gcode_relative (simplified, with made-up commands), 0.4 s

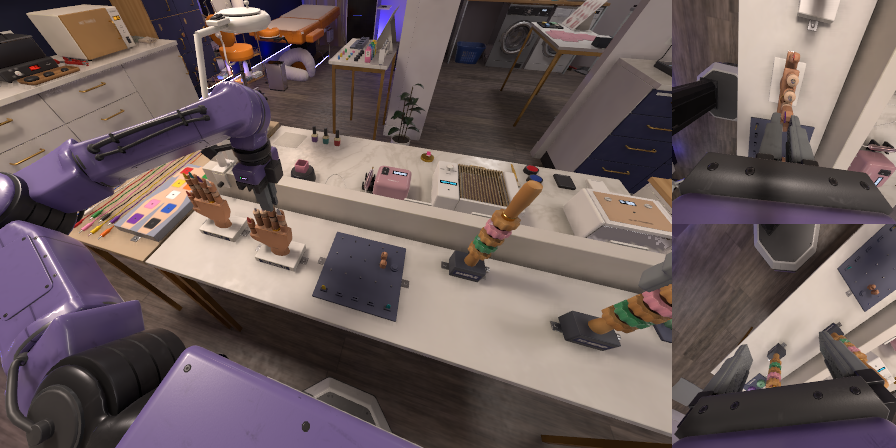R 320 -299 395, 0 0 -100, 50 87 0, 94. L 435 305 236, 0 0 -100, 100 4 0, 12. Base. Camera 123 26 618, 61 22 -76, 34 -94 0

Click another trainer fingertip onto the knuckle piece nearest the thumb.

T2 G91 G1 X23.0 Y-70.6 Z-11.3 A0.0 B-0.1 C-14.6 S12.5
